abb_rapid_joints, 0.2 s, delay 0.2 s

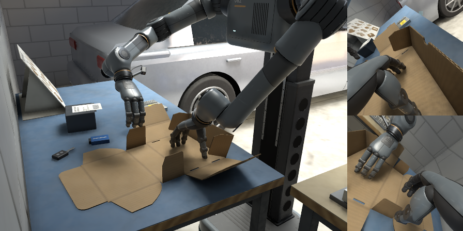R joints 53 41 -64 66 -70 49 108, 596 -32 909, 9 8 -99, 10 99 9, 49, tips 17 14 124, 27 80 125, 6 78 125, -15 78 121. L joints 75 57 -123 98 -13 13 73, 450 97 818, 0 0 -100, -12 99 0, 96, tips 17 13 122, 29 -106 123, 6 -106 124, -18 -107 121. Torso joints 726. Base. Camera 975 832 1306, -49 -79 -38, -85 53 -1
T_ROB_R: MoveAbsJ [53.0,41.0,-63.6,66.0,-70.2,49.2,107.6], vmax, fine, tool0;
T_ROB_R: g_MoveTo 48.5;
T_ROB_R: Set_thumb [16.5,13.7,123.8];
T_ROB_R: Set_index [26.5,79.8,124.9];
T_ROB_R: Set_middle [5.6,77.6,124.8];
T_ROB_R: Set_ring [-15.3,77.6,120.9];
T_ROB_L: MoveAbsJ [74.7,57.5,-122.8,98.0,-12.7,12.9,73.4], vmax, fine, tool0;
T_ROB_L: g_MoveTo 96.0;
T_ROB_L: Set_thumb [17.1,12.6,122.0];
T_ROB_L: Set_index [29.1,-106.2,123.1];
T_ROB_L: Set_middle [5.6,-106.2,124.4];
T_ROB_L: Set_ring [-18.0,-106.8,120.9];
Set_torso [726.2];
Set_base [0.0,0.0,0.0];

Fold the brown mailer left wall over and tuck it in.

T_ROB_R: MoveAbsJ [51.7,36.7,-63.3,57.6,-68.2,49.6,100.8], vmax, fine, tool0;
T_ROB_R: g_MoveTo 35.2;
T_ROB_R: Set_thumb [16.9,19.9,123.8];
T_ROB_R: Set_index [25.8,71.8,124.9];
T_ROB_R: Set_middle [5.6,69.4,124.8];
T_ROB_R: Set_ring [-15.0,69.6,120.9];
T_ROB_L: MoveAbsJ [71.7,55.5,-121.4,94.7,-12.1,13.2,71.9], vmax, fine, tool0;
T_ROB_L: Set_thumb [17.5,11.8,122.0];
T_ROB_L: Set_index [29.1,-105.9,123.0];
T_ROB_L: Set_middle [5.6,-107.1,124.8];
T_ROB_L: Set_ring [-17.9,-107.0,120.7];
